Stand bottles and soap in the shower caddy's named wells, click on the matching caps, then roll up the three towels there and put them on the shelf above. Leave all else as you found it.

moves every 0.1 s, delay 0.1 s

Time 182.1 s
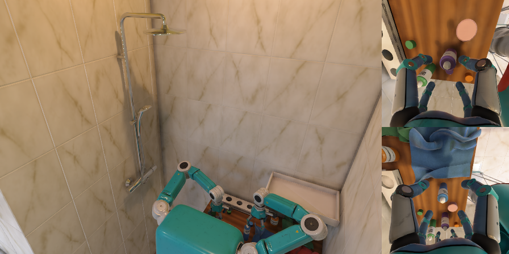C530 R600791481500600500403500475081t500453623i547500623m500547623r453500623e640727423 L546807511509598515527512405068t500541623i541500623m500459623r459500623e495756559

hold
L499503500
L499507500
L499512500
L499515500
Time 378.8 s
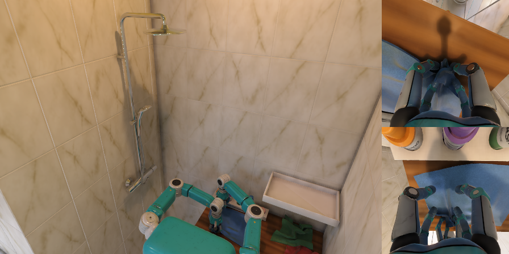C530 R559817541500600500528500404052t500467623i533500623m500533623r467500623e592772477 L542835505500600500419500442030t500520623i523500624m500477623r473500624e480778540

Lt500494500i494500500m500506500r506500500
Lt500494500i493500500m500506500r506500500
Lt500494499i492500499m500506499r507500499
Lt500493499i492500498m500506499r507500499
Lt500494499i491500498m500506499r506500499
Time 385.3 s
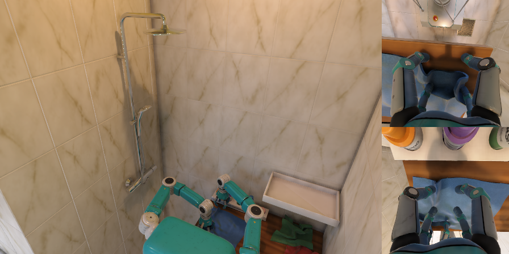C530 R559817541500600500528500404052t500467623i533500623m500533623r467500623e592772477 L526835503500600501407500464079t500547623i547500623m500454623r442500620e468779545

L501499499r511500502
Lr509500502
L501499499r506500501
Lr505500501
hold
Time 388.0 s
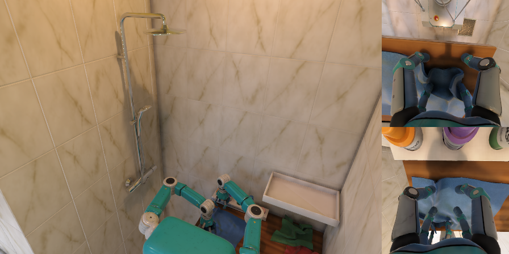C530 R559817541500600500528500404052t500467623i533500623m500533623r467500623e592772477 L528834502500600501406500465079t500547623i547500623m500454623r453500623e470778545

L499484499500503500500
L500484499500503500500
L500484499500503500500
L500484499500503500500
L499485499
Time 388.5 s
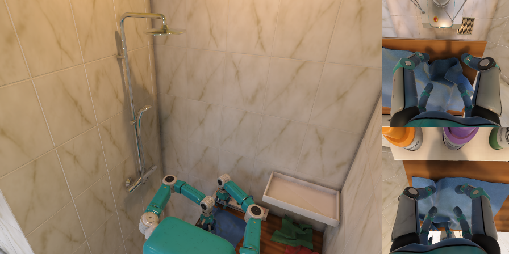C530 R559817541500600500528500404052t500467623i533500623m500533623r467500623e592772477 L528826502500600500404500471079t500547623i547500623m500454623r453500623e469773544

L499489499500502500500
L500493499
hold
hold
hold
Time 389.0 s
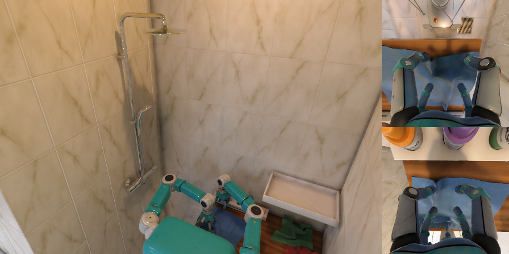C530 R559817541500600500528500404052t500467623i533500623m500533623r467500623e592772477 L528823502500600500404500473079t500547623i547500623m500454623r453500623e469772544

hold
R497499499t500501500i498500500m500499500r501500500 L497499501t500491500i492500500m500509500r508500500
R493500500t500506499i491500498m500492498r508500498 L495499502t500488500i488500500m500512500r512500500
R489501501t500503500i497500500m500497500r503500500 L493499504t500488500i488500500m500512500r512500500
R487502501t500504499i493500498m500494499r506500499 L491500505t500489500i488500500m500512500r512500500
R485502500t500511497i485500495m500485496r515500496 L490501505t500497500i495500499m500505499r505500499
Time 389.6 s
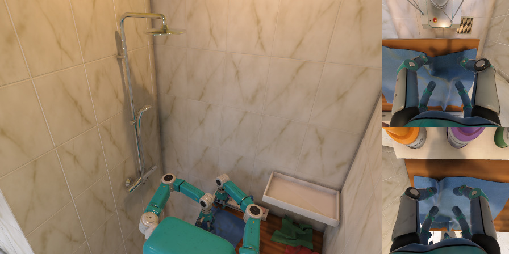C530 R555818541500600500528500404044t500471623i528500622m500528622r472500622e589773478 L525823504500600500404500473053t500533623i534500623m500466623r466500623e466772545

R485502500t500502500i497500500m500497500r503500500 L490500506t500491498i486500496m500513497r513500496
R485502501t500497502i505500502m500504502r496500502 L490500506t500499500i498500500m500501500r502500500
R485503501t500494502 L490500505t500493499i490500498m500509498r510500498
R485503501 L491500506t500501501i502500502m500498502r498500502
R485503501 L491500506t500496499i493500499m500507499r506500499
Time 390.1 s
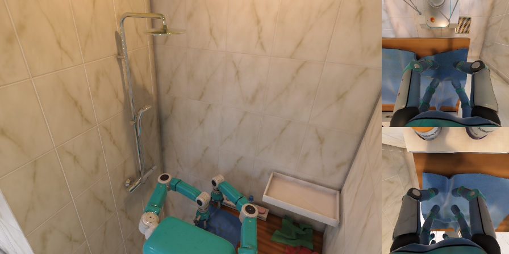C530 R548820542500600500528500404042t500472623i527500623m500527623r473500623e583773480 L520824507500600500404500473038t500526622i525500622m500475621r475500622e460773547

R486504501 L490502505t500502501i504500501m500496501r496500501
R487506501 L490503505t500502501m500497501r497500501
R488508501 L492504505i505500501
R489509502 L492505504
R490510502 L493506503
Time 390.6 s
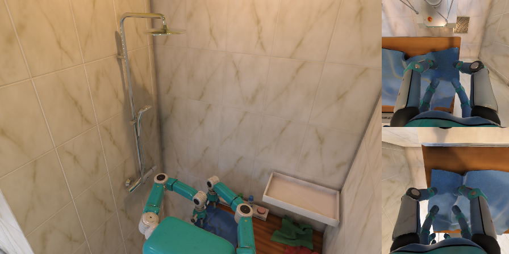C530 R541824543500600500528500404043t500471623i528500623m500528623r472500623e576775481 L516826510500600500404500473042t500528623i528500623m500472623r472500623e454774548

R491510503 L493507503
R492511503 L494508503
R492511502 L494508502
R495507501 L496506501
R498502500 L497503501
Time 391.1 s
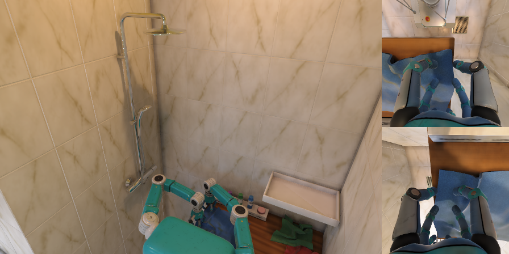C530 R536830545500600500528500404043t500471623i528500623m500528623r472500623e571778482 L512831512500600500404500473043t500528623i528500623m500472623r472500623e450777548

L498501500
hold
hold
hold
R499499499 L500500500
R499501499500500501500 L500501500
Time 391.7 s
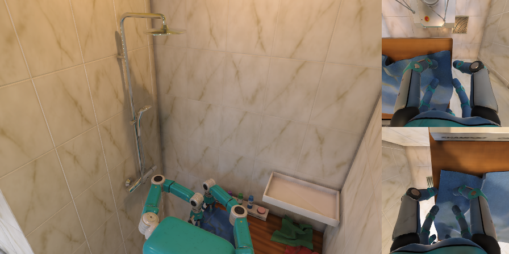C530 R536831545500600500528500404043t500471623i528500623m500528623r472500623e571778482 L512832513500600500404500473043t500528623i528500623m500472623r472500623e450777549

R498503500501500501500 L499502499
R498504500501500502500 L499503499
R498504500501500502500 L499504500
R499504500 L499504500
R499505500501501502500 L499503500
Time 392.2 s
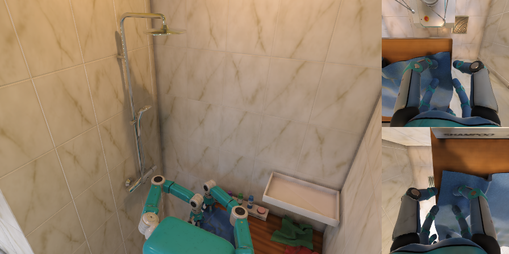C530 R536833546498600501528502404043t500471623i528500623m500528623r472500623e572780482 L512834513500600500404500473043t500528623i528500623m500472623r472500623e449779549

R498505500 L499503499
R499503500501500501500 L500503499
R498502499
R499502499500500501500 L499501500
Lm500499500
